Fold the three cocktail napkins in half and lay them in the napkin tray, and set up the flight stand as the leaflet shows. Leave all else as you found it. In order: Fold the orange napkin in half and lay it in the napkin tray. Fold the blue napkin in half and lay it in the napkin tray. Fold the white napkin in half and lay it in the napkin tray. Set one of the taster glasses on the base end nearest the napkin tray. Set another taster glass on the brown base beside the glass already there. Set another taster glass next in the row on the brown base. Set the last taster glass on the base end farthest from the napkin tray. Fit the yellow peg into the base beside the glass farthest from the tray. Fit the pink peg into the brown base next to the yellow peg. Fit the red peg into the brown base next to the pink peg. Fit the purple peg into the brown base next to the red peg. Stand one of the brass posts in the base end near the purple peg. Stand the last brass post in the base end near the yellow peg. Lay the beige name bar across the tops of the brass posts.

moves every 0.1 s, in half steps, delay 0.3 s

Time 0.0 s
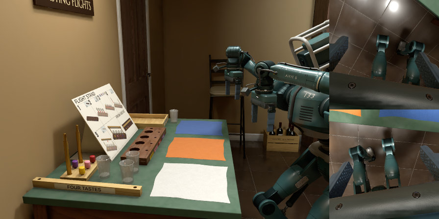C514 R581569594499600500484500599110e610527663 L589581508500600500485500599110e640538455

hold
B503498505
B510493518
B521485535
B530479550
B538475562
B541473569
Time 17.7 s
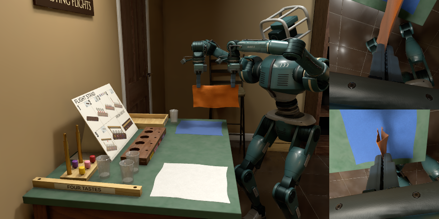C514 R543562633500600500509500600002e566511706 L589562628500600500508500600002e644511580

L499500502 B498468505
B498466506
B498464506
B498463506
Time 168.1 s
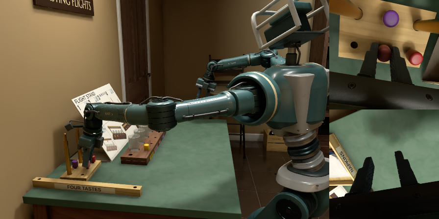C514 R548587652470595508592531475035e635524624 L421609496475597505518500598020e494550450

L500464500
hold
hold
hold
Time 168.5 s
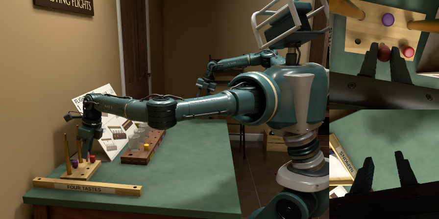C514 R548587652470595508592531475035e635524624 L421601496475597505518500598020e495548449

hold
hold
L500502500
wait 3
L529496499
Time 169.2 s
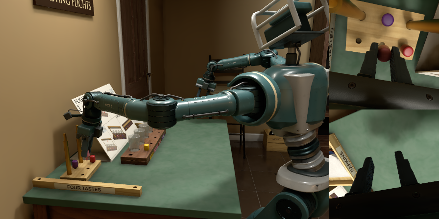C514 R548587652470595508592531475035e635524624 L421601496475597505518500598020e495548449

L559492497
L574490495
L573492496
L572494498
L573492501
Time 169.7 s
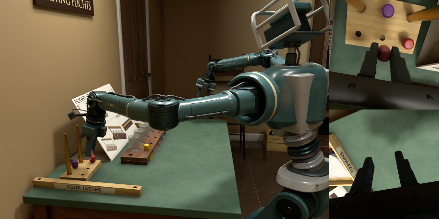C514 R547587652470595508592531475035e635524624 L426600496474597505518500598020e497548445

L578492518
L584492539
L589494551
L587492552
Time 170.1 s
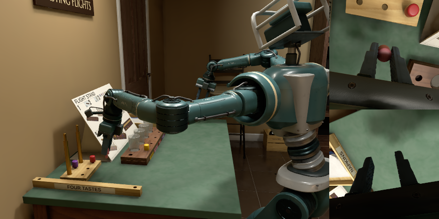C514 R548587652470595508592531475035e635524624 L444598496474596505518500598020e503547434

L587492552
L584494555498500499500
L564498568
Re501500498 L540500584e459498569
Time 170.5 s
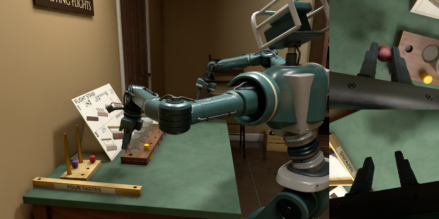C514 R548587652470595508592531475035e635524624 L459596505474596505518500598020e503547434

L527504592
L524502593
L527504592
L526504590
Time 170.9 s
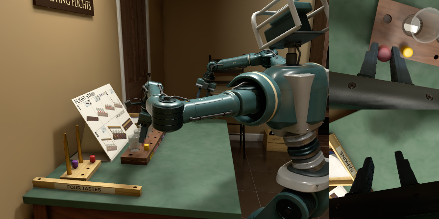C514 R548587652470595508592531475035e635524624 L473596521474597504518501598020e495547448

L518512573
L509522553
L502528542e493502541
L503526537
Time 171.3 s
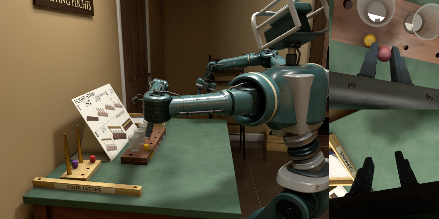C514 R548587652470595508592531475035e635524624 L478597538474597504518500598020e491547462

L501516524
L501506510
hold
hold
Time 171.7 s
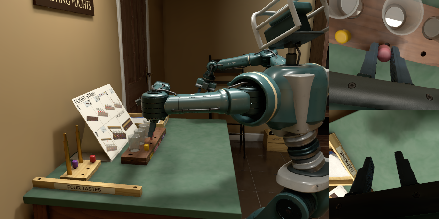C514 R548587652470595508592531475035e635524624 L479602549474597504518500598020e489548473

hold
hold
hold
L498498499
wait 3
L498502499
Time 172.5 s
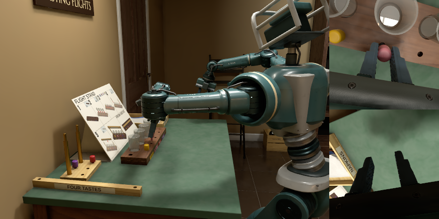C514 R548587652470595508592531475035e635524624 L479602549474597505518500598020e489548473

L497504498
L497508498
L498508499
L500508500
L500508500
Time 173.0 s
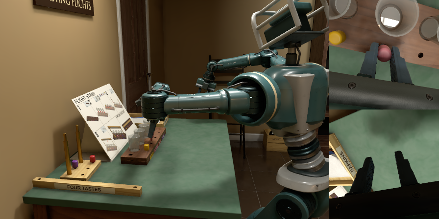C514 R548587652470595508592531475035e635524624 L479602549474597505518500598020e489548473

L500508500
L500508500
L500508500
L500508500
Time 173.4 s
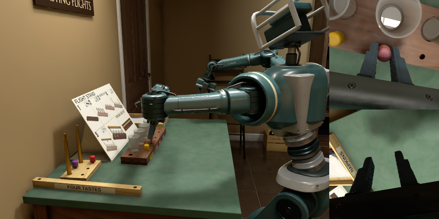C514 R548587652470595508592531475035e635524624 L479604549474597505518500598020e489549472

L500506500
L500506500
L500508500
L500510500
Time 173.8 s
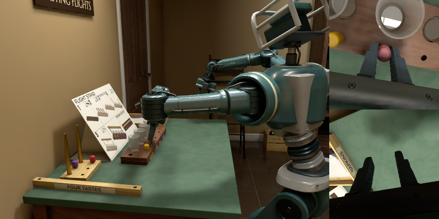C514 R548587652470595508592531475035e635524624 L479606549474597505518500598020e489549472

L500510500
L500510500
L500500500
hold
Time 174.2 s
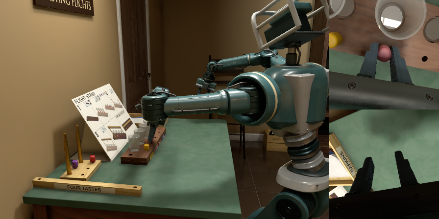C514 R548587652470595508592531475035e635524624 L479607549474596505518500598020e489550473

hold
hold
hold
hold
hold
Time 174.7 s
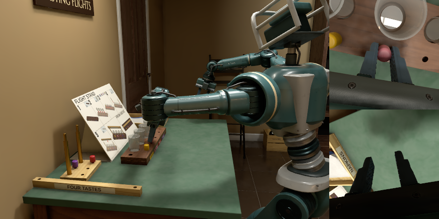C514 R548587652470595508592531475035e635524624 L478607549474597505518500598020e489550473

L501502498
L501508498
L501514498
L501518498
L500520500
L500520500
L501518498
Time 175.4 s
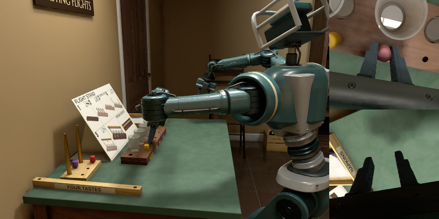C514 R548587651470595508592531475035e635524624 L479608549474596505518500598020e489550472

L501520498
L501524498
L501526498
hold
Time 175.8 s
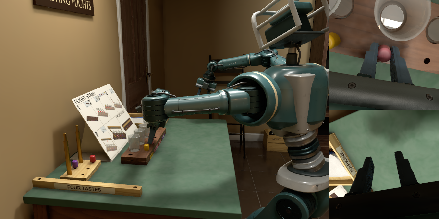C514 R548587651470595508592531475035e635524624 L479609549474596505518500598020e489551473

L501528498
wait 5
L500512500
L501518498
L501516498
L501512498
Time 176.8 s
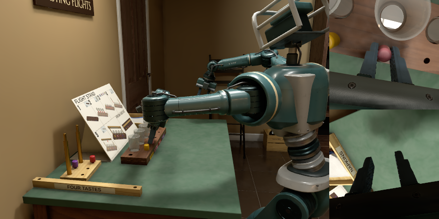C514 R548587651470595508592531475035e635524624 L479609549473596505518500598020e489551473

L501508498
L501504498
hold
hold
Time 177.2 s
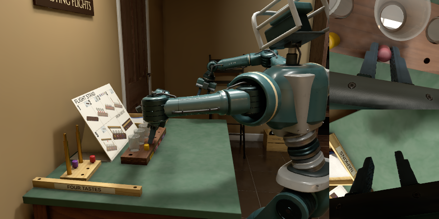C514 R548587651470595508592531475035e635524624 L478609549474596505518500598020e489551473

L501500498
L501498498
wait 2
L501498498500500500506
hold
L501498498498500499514
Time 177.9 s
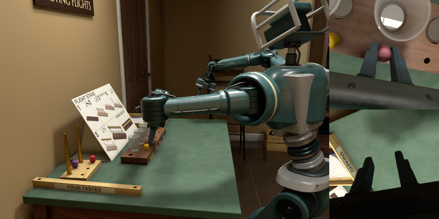C514 R548587652470595508592531475035e635524624 L478609549474597505518500598020e489551473

hold
L499498502500500500500
hold
L503488499500500500503
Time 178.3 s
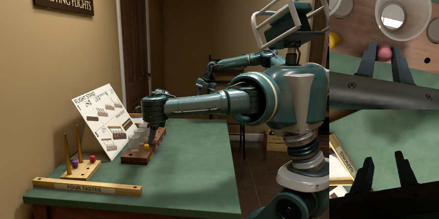C514 R548587652470595508592531475035e635524624 L479609549474597505518500598029e489551472

L509470496
L514454497500500500503
L514448497
L510458499
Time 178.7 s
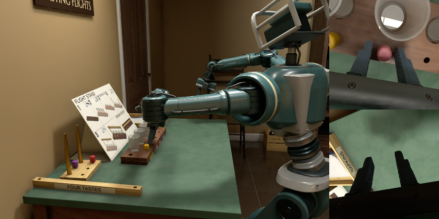C514 R548587652470595508592531475035e635524624 L479607549475597504518500598037e489550472

L504478500
hold
hold
hold
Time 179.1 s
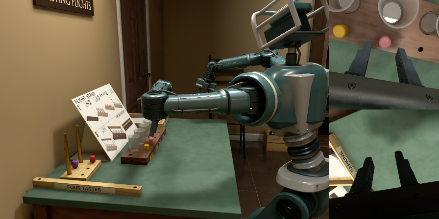C514 R548587652470595508592531475035e635524624 L481598549474597505518500598040e489547472

hold
L500502500
hold
L502502501
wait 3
L490498468501500506500
L481494436502500508500
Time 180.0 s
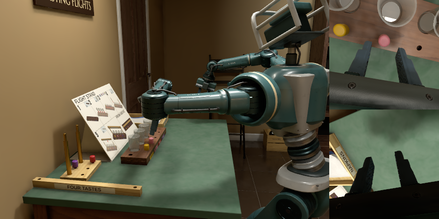C514 R548587652470595508592531475035e635524624 L482598549475597505518500598040e489548472

L477492420503500511500
L479492421503500511500
L478494422501500510500
L478492422501500510500
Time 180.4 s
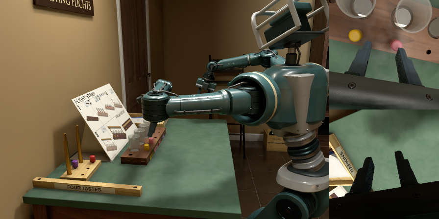C514 R548587652470595508592531475035e635524624 L479597540471595506518500598040e490548466

L476492421503500511500
L472492424503500511500
L454498438503500511500
L434504451503500511500
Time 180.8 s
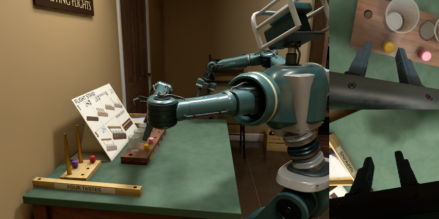C514 R548587652470595508592531475035e635524624 L474596522462592507519500598040e497547444

L421508457501500513500
L418506458501500513500
L419506459501500513500
L419508463501500513500
